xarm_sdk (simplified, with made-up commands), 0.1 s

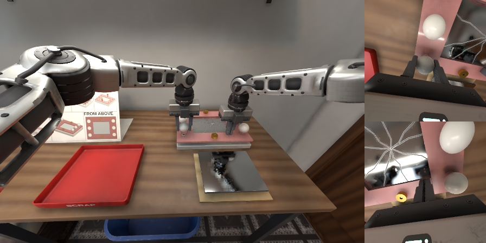R 552 -155 832, 0 0 -100, 13 -99 0, 3. L 529 42 858, 0 0 -100, 13 -99 0, 39. Base. Head 6 36. Camera 125 9 1177, 81 8 -58, 10 -100 0
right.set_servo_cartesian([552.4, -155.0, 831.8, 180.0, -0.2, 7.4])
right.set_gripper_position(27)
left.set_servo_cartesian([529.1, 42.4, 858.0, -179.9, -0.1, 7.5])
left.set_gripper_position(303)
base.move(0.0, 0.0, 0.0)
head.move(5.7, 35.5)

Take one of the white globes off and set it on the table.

right.set_servo_cartesian([552.4, -155.0, 818.8, 180.0, -0.1, 7.4])
right.set_gripper_position(52)
left.set_servo_cartesian([531.1, 42.6, 873.0, -179.9, 0.0, 7.5])
left.set_gripper_position(222)
